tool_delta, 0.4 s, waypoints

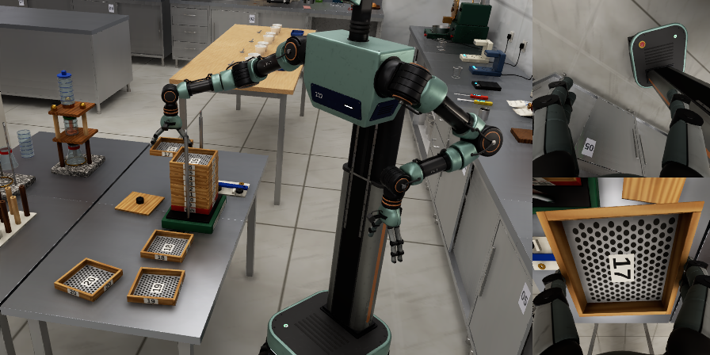R -362 888 2000, 0 100 0, -99 0 10, 126, tips 0 -81 141, 12 83 140, -12 83 140. L 420 921 1366, 0 100 -1, -38 1 93, 126, tips 0 75 145, 12 -74 147, -12 -74 147. Base. Camera 1085, 2 45 89, 100 -4 0

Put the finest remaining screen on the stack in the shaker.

R509504500501500501500t500528509i500475509m500475509 L508494503499499499500 B574528413
